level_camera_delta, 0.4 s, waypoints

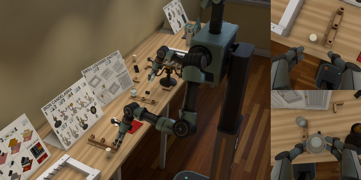R 119 1253 2138, -31 94 17, 49 1 87, 45, tips 0 -31 145, 12 32 147, -12 30 147. L -94 1296 1490, -34 94 2, 17 4 99, 63, tips 0 41 145, 12 -39 147, -12 -39 146. Base. Camera 1424, 0 54 84, 100 0 0

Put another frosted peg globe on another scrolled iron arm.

R583408584501537502485t500513497i500488498m500491498 L500500500t500500500i500501500m500500500 B500500500
